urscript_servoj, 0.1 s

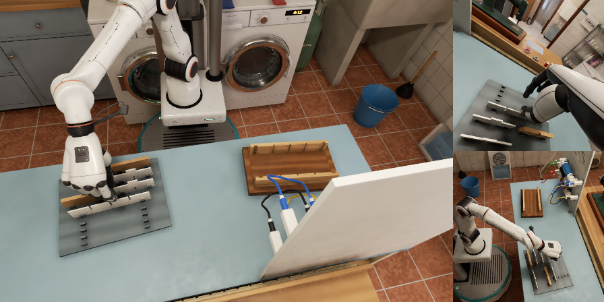R joints 32 9 94 17 54 -61, 636 -229 940, 6 5 -100, 100 0 6, 6, tips 19 45 176, 30 88 178, 8 57 90, -14 54 84, -30 54 78. Torso joints 313. Camera 1043 23 1733, -54 11 -84, 13 99 5
servoj([0.5539, 0.1551, 1.6443, 0.2941, 0.9485, -1.0649])
rq_move(244)
set_thumb([0.019, 0.045, 0.176])
set_index([0.030, 0.088, 0.178])
set_middle([0.008, 0.057, 0.090])
set_ring([-0.014, 0.054, 0.084])
set_little([-0.030, 0.054, 0.078])
set_torso([0.313])

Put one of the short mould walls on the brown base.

servoj([0.5858, 0.1397, 1.6768, 0.3113, 0.8544, -1.1992])
rq_move(243)
set_little([-0.029, 0.054, 0.078])
